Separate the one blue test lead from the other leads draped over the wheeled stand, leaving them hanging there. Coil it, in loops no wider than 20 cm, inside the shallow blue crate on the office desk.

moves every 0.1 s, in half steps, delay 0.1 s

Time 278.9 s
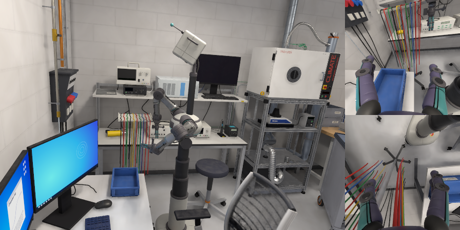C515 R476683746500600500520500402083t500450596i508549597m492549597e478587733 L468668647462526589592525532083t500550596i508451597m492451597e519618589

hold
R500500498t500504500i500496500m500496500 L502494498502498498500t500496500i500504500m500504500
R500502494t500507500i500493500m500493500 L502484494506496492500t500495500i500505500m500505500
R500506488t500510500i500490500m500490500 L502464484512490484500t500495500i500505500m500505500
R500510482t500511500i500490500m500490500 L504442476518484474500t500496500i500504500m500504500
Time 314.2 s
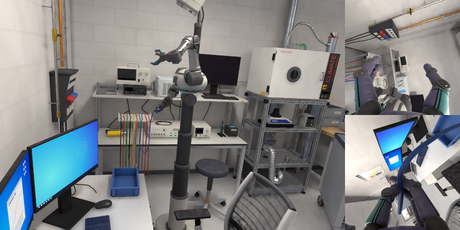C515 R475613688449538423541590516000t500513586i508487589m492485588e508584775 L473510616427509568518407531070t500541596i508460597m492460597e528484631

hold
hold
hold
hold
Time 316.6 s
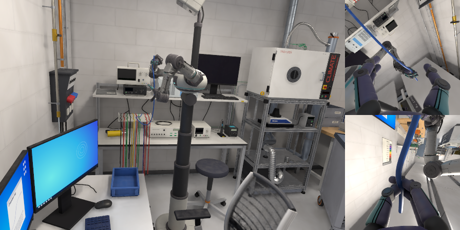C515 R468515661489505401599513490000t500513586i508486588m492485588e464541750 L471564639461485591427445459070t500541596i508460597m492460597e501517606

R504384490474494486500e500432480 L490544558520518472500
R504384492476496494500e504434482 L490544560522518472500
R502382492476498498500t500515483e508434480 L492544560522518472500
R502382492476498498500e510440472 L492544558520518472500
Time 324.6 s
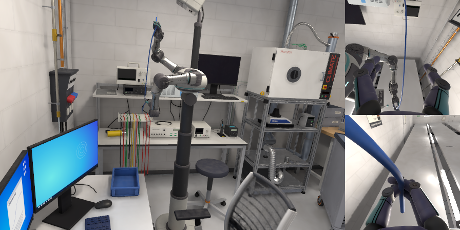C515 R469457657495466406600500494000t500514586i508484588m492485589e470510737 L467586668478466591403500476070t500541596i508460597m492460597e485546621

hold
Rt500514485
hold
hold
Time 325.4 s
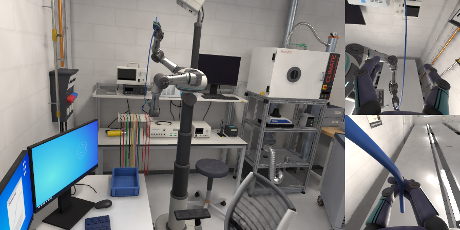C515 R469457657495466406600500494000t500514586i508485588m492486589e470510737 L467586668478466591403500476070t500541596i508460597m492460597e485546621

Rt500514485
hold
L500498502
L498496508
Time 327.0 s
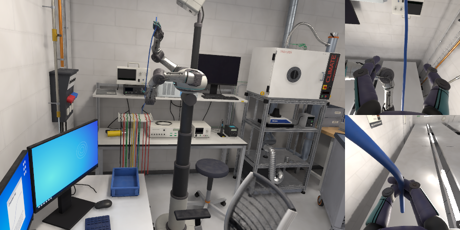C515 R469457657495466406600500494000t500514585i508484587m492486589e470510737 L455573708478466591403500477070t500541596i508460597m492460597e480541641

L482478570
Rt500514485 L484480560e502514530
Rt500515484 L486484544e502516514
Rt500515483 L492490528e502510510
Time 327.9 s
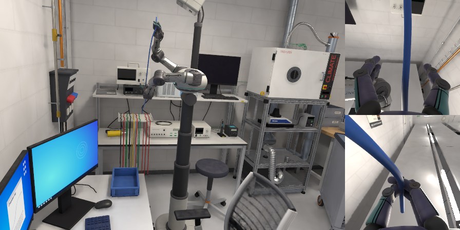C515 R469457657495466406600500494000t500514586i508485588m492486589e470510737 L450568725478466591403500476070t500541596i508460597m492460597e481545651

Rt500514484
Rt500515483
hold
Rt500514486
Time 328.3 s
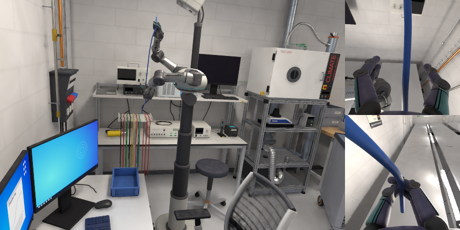C515 R469457657495466406600500494000t500514585i508485588m492486589e470510737 L450568725478466591403500476070t500541596i508460597m492460597e481545651

hold
hold
Rt500514485
Rt500514484 Lt500487500i500511500m500511500
Lt500474500i500524500m500524500
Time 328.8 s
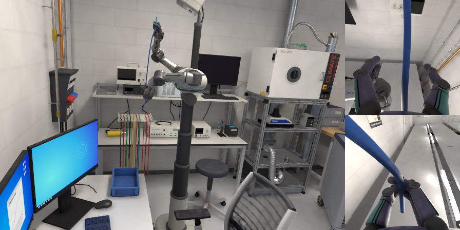C515 R469457657495466406600500494000t500514587i508484588m492485589e470510737 L450568725478466591403500476070t500541596i508460597m492460597e481545651

Lt500464498i500528500m500528500
Rt500514486 Lt500463489i500530493m500530493
Lt500465476i500528489m500528489
Lt500474475i500526486m500526486
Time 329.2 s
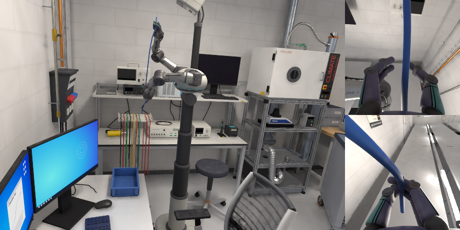C515 R469457657495466406600500494000t500514586i508484587m492485589e470510737 L450568725478466591403500476000t500501592i508491595m492491595e481545651

Lt500485481i500520484m500520484
Rt500514484 Li500515484m500515484
Li500511486m500511486
Li500508486m500508486
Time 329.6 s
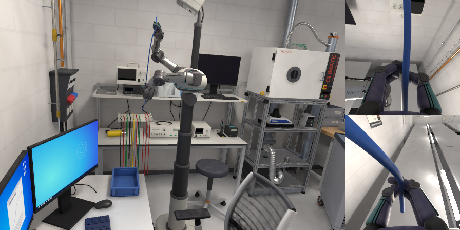C515 R469457657495466406600500494000t500514586i508484587m492485589e470510737 L450568725478466591403500476000t500487577i508508582m492508582e481545651

Rt500514486 Li500507486m500507486
Rt500514487 Li500507486m500507486
Li500507486m500507486
Rt500514485 Li500506485m500506485
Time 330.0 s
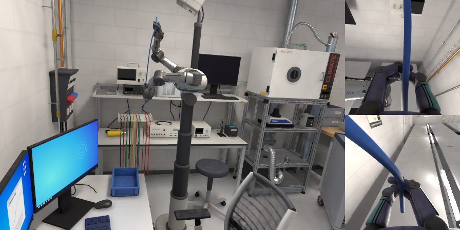C515 R469457657495466406600500494000t500514586i508484587m492485589e470510737 L450568725478466591403500476000t500486574i508508578m492508578e481545651

Li500506487m500506487
Rt500515483
Rt500514484 L502500496
R502500498t500514486 L506502488500498500500
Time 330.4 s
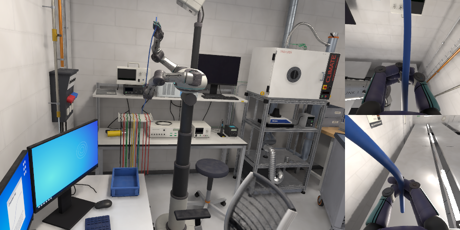C515 R469457657495466406600500494000t500514585i508485588m492486589e470510737 L450568725478466591403500476000t500485573i508509573m492509573e481544651

R502500496 L510504474
R502504492 L516508456498498500500
R502506490500502500500t500514485 L522514436496496500500
R504508488t500514484 L528518418494496498500
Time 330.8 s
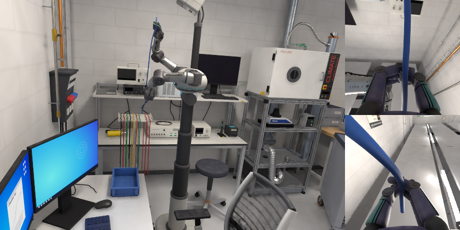C515 R469458656495466406600500494000t500514586i508484588m492485589e470510737 L452570718476467591403500475000t500485573i508509573m492509573e480543646

R506508488 L532520408494496498500e506480434
R506510486 L536520404494496498500e510482432
R504510486500502500500t500514486 L536520400494494498500e514484434
R504510486 L536520398494494498500
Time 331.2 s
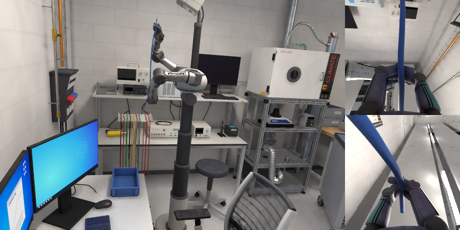C515 R470460653494466406600500493000t500514585i508484587m492485589e470510736 L459574698472472592404501471000t500485573i508509573m492509573e482540632

R504510486500502500500 L534520400494496498500
R504510486 L534522402494496498500
R504510488500502500500t500514484 L536522402494494498500
R504510488 L536520402494494498500e530494448
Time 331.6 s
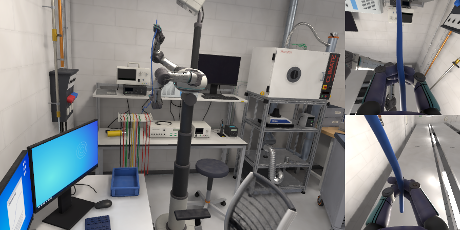C515 R470463650492466406600500492000t500514586i508484587m492485589e469512734 L468580673467478592406501466000t500485573i508509573m492509573e489538614

R504510488 L534516402494494498500
R504510488500502500500t500513487 L534512402494492498500
R504510488 L532504400496490496500
R504510488 L530496400498488496500
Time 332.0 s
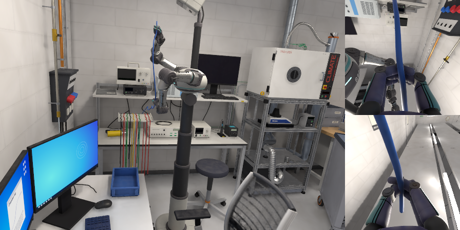C515 R471465648491466406600500490000t500514585i508484587m492485589e468513732 L474583654462482591408501461000t500485573i508509573m492509573e495536606

R504510486500502502500t500514486 L530490400500486496500e546480460
R504510488t500514485 L530482402502484494500e546478466
R502510488500502500500 L528478402502482494500e550474468
R504510488 L528476400500480494500e560476466
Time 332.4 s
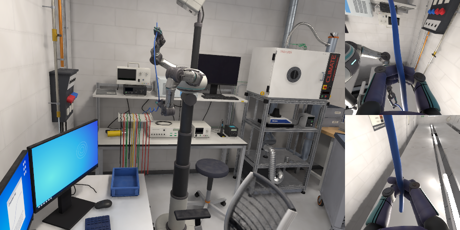C515 R472468645490466407599500489000t500514585i508484588m492486589e467516728 L481579629449484585414505449000t500485573i508509573m492509573e508531595

R504510488500502500500t500513486 L528476400502480494500e570480466
R504512488 L530476400502480494500e578486468
R504510488500502500500 L530476402502480494500e578490474
R504510490 L528476402502480494500e568494482
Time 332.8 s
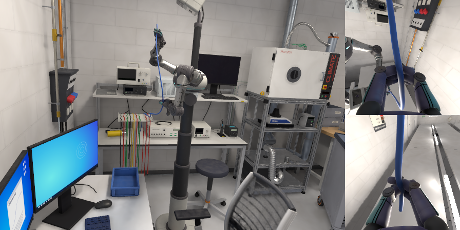C515 R472470642489466407599500488000t500515585i508484587m492485589e467518725 L488574606436486575423510437000t500485573i508509573m492509573e525527588

R504510490500502500500 L528476402502480494500e564500486
R502510488 L526476402502482494500e556504490
R502510488 L526476402502482494500e548512492
R504510488500502500500t500512488 L528478404502480494500e536516494
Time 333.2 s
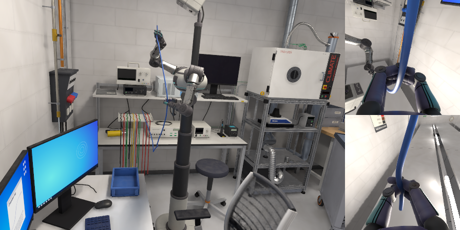C515 R473472640488466407599500487000t500515584i508484588m492485589e467519723 L493569587426488567432513428000t500485573i508509573m492509573e534527586

R502508490 L526480412502482494500
R502508492 L520482428500486496500
R502506496t500513487 L514486446500488498500
R500502498t500513486 L510490466502492498500
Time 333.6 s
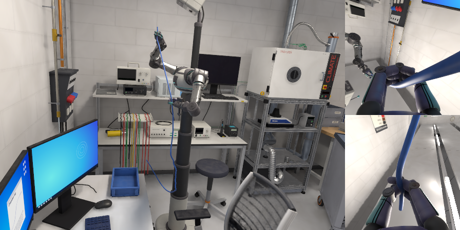C515 R473474637487466407599500486000t500515586i508484588m492485589e466522720 L498565568418491556443516419000t500485573i508509573m492509573e541532585

R500500500t500513485 L506494482
L502498494500498500500
Rt500513487
Rt500512488
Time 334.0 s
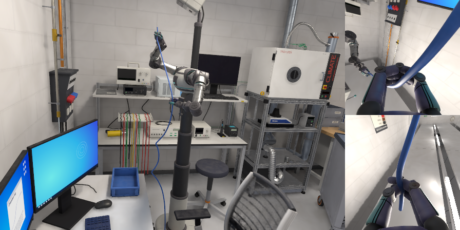C515 R473475637487465407599500486000t500515585i508484588m492485589e466522720 L499564565416491554445517418000t500485573i508509573m492509573e542533585

L502500500
Rt500513486
Li500505492
Rt500513485
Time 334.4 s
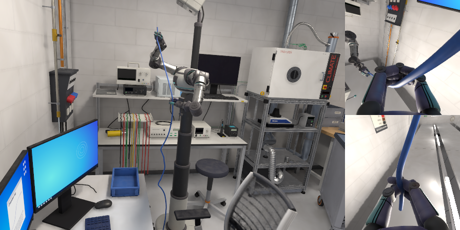C515 R473475637487465407599500486000t500515586i508484588m492485588e466522720 L499565565416491554445517418000t500485573i508509573m492509573e542534585

hold
Rt500513487
Rt500512488
hold
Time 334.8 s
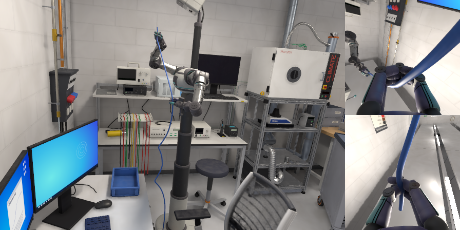C515 R473475637487465407599500486000t500515585i508484588m492485588e466522720 L499565565416491554445517418000t500485573i508509573m492509573e542534585

Rt500513486
hold
Rt500513485
hold
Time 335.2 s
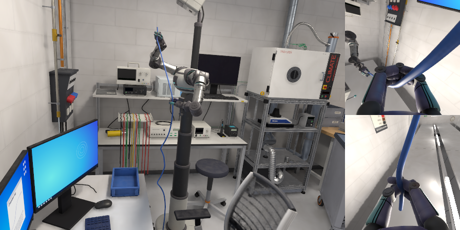C515 R473475637487465407599500486000t500515585i508484588m492485588e466522720 L499565565416491554445517418000t500485573i508509572m492509573e542534585

Rt500512487
Rt500512488
hold
hold
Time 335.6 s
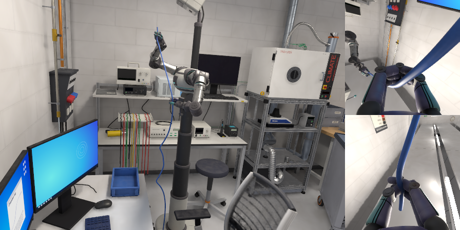C515 R473475637487465407599500486000t500515585i508484588m492485588e466522720 L499565565416491554445517418000t500485573i508509572m492509573e542534585

Rt500513486
Rt500513485
hold
Rt500512487
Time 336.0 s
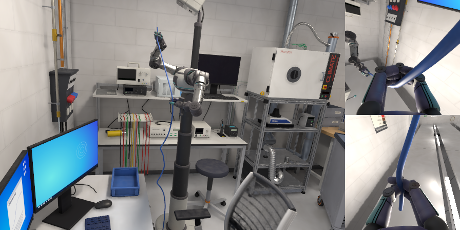C515 R473475637487465407599500486000t500515585i508484588m492485588e466522720 L499565565416491554445517418000t500485573i508509572m492509573e542534585

Rt500512488
hold
hold
Rt500513486
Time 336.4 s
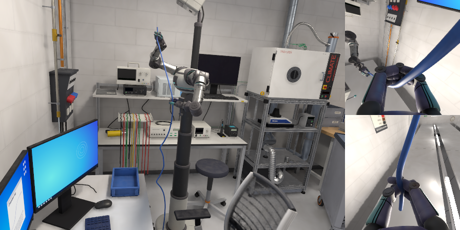C515 R473475637487465407599500486000t500515585i508484588m492485588e466522720 L499565565416491554445517418000t500485573i508509572m492509573e542534585

hold
hold
hold
Rt500512487 Le484498500
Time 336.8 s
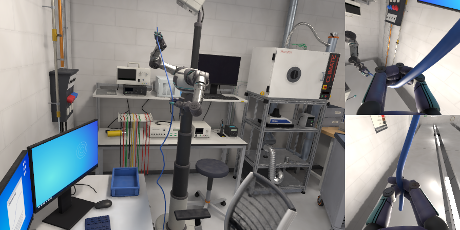C515 R473475637487465407599500486000t500515585i508484588m492485589e466522720 L499565565416491554445517418000t500485573i508509572m492509573e542534585

hold
R500500504 L498504508500502500500
R500498506 L496510518500504502500
R500494512502500500500t500513486 L494522534498508504500
